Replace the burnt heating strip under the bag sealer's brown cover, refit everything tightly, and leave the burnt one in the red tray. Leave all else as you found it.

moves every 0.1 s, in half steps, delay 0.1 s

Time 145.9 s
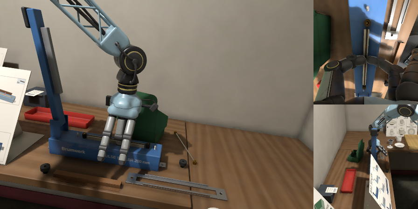C520 R478586401500600500489500401000t500489657i530624657m500512661r470625657e397450354

Rt500502498i500493506m500489494r500496503
Rt500505496m500484491r500492507
Ri500492506
R500504500i500492506r500492506
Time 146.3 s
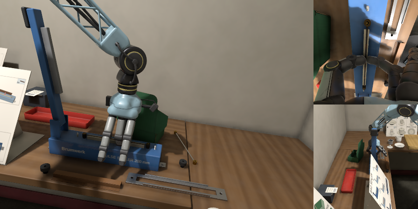C520 R478587400500600500489500401000t500488657i530619662m500512661r470620661e397450355

Ri500492506r500492506
Ri500492505r500492506
Ri500492505r500492505
Ri500492505r500493504
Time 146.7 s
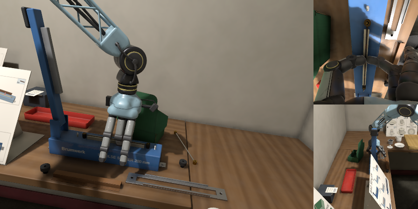C520 R478587400500600500490500401000t500488657i530609669m500512661r470611668e397450355

R500498500i500492505r500497502
R500494500i500492505r500495503
R500490500
R500484500r500497502
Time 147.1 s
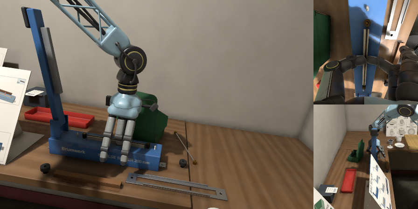C520 R478586400500600500490500401000t500488657i530600674m500511661r470605672e397450354

R498478501i500499500r500498501
R500476500t500507497m500489494
R502476499r500500499
R502472499i500498501r500499500
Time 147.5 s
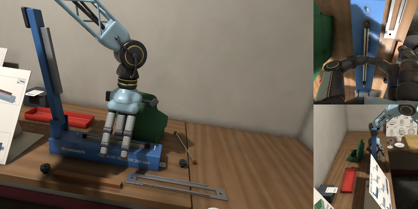C520 R478582400500600500489500401000t500489656i530598675m500507659r470601674e396448353

R500474500i500497501r500498501
Rt500505497i500496502m500490494r500494503
Rt500501499i500493503m500496497r500491504
Rt500499500i500496501m500500499r500496502
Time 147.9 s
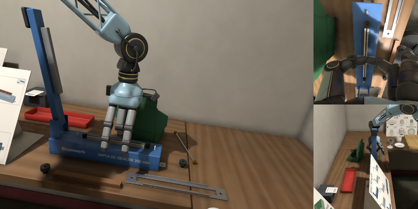C520 R478578400500600500489500401000t500490657i530595677m500507659r470598675e396446351

Rt500499500i500505497r500503498
Rt500499500i500512494r500510495
Ri500514493r500511494
Ri500511494m500499500r500510495
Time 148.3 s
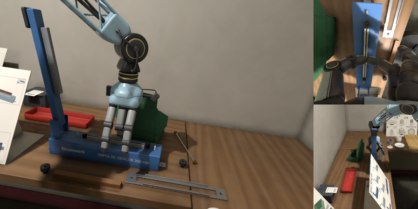C520 R478578400500600500489500401000t500488657i530599674m500509659r470600674e396446351

Ri500507496r500507496
R500502500i500505497r500505497
R500508500t500499500i500508495m500501500r500507495
R500516500t500498501i500512491m500503501r500513490
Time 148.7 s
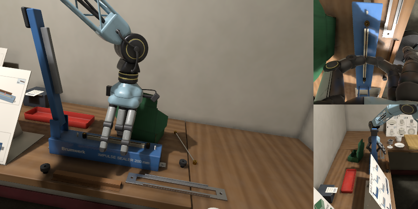C520 R478578400500600500489500401000t500488657i530608669m500509660r470609669e396446351

R500518500t500497501i500513490m500504501r500514489
R500516500502500499500i500510492
Rm500502500
R500502500i500504497r500502498
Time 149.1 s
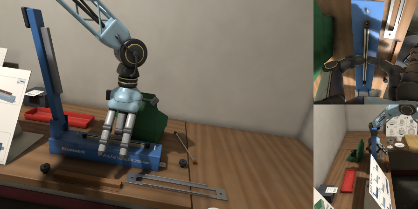C520 R478582400500600500489500401004t500485658i530622659m500512660r470623658e396447352

Rt500501500m500500499
Rt500501500m500499500
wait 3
R500502500
R500506500
R502510499498500501500
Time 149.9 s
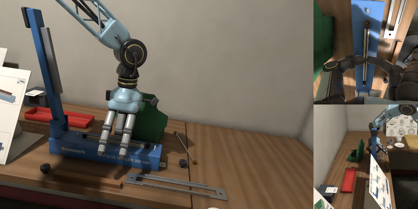C520 R478582401500600501489501401003t500486658i530625656m500512660r470624657e396447352

R502512499
R500510500
R499508498
R499508498
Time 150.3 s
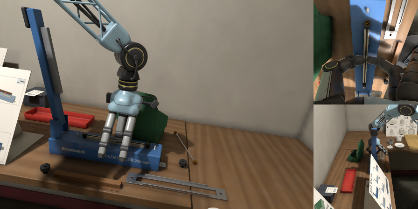C520 R478584401500600500489500401003t500486658i530625656m500512660r470624657e397449353

R500508500
R500508500
R500506500
R500508500
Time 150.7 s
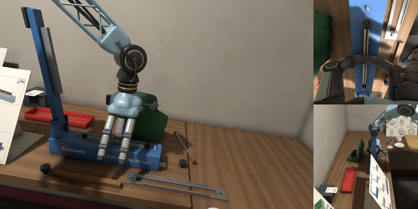C520 R478586400500600500489500401003t500486658i530625656m500512660r470624657e397449354

R500508500
R500500500t500499501
hold
hold
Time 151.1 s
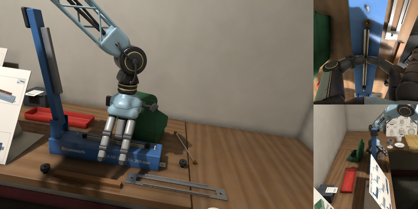C520 R478586400500600500489500401003t500486657i530625656m500512660r470624657e397450354

hold
R500500500
hold
hold
R500502500
Rt500498502
R500504500
Rt500500501m500498499
Rt500504501m500499500
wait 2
Rt500499500i500499501m500497498
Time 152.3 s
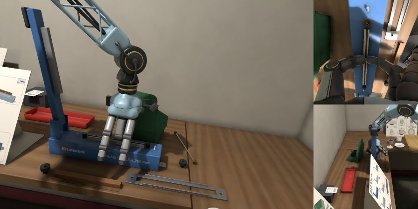C520 R478586400500600500489500401000t500489657i530625656m500512661r470624657e398450354

R499506498t500501498i500495504m500492495r500496504
Rt500504496i500493506m500487492r500493506
R500504500t500506496i500493506m500486492r500493506
R500502500t500506497i500492506r500492506
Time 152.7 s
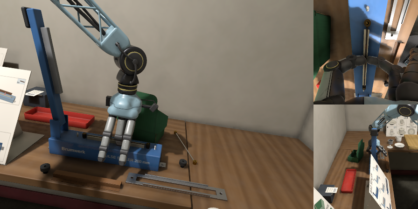C520 R478587400500600500490500401000t500488656i530620661m500512660r470620661e398450354

Ri500492506r500492506
Ri500492506r500492506
Ri500492505r500492505
Ri500492505r500492505
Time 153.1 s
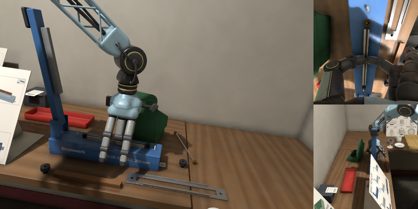C520 R478587400500600500490500401000t500488656i530611668m500512660r470611668e398450354

R500500500i500492505r500492505
R500496500i500492505r500492505
R500492500i500492504r500493504
R500486500
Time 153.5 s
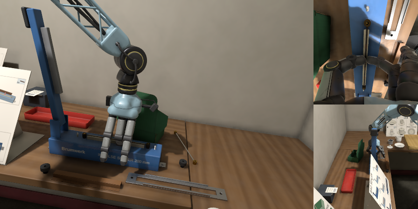C520 R478586400500600500490500401000t500488657i530602673m500511661r470602673e398450354

R501480502t500508496m500486492
R500476500i500497501r500498501
R500482500
R500490500i500498501
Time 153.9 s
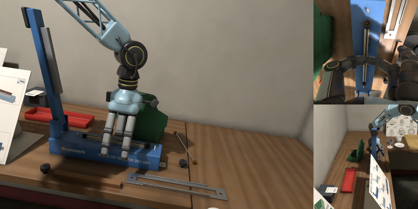C520 R478582400500600500490500401000t500490656i530596676m500508658r470598675e397448353

Rr500499500
hold
hold
R500502500t500502498i500509496m500494497r500509495
R500504500t500497500i500517491m500502500r500518489
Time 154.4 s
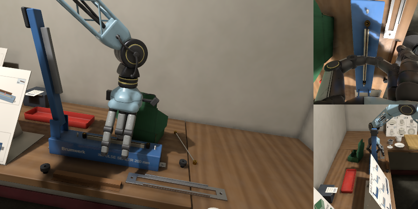C520 R478582401500600500489500401000t500490656i530595676m500508658r470597675e397447352

R500504500t500494501i500521488m500506502r500523485
Ri500522484m500506502r500519487
Rr500512491
Rr500506495
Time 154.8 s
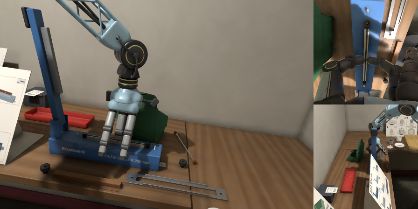C520 R478582401500600500489500401005t500485657i530619662m500513660r470621660e397448353

Rt500500501
Rm500499500
Rr500502498
Rt500501500
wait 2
Rr500503497
R502504499
R502508499
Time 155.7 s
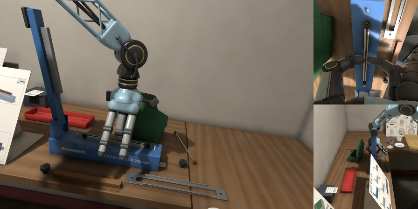C520 R478582401500600500489500401005t500485658i530624657m500513660r470623659e397448353

R500510500
R498510501
R500508500
R500508500
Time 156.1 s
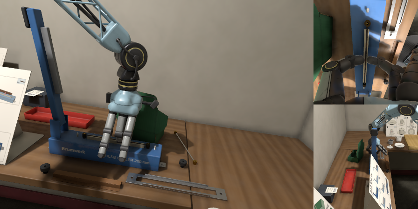C520 R478584401500600500489500401005t500485658i530624657m500513660r470622659e397449353

R500506500
R500508500
R500508500
R500506497
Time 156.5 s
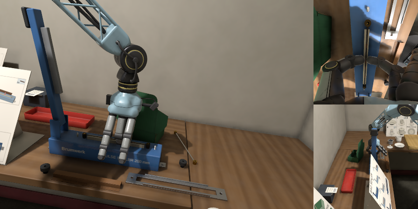C520 R478586401500600500489500401005t500485658i530624657m500513660r470622659e398449354

R500500500
hold
R500500500
hold
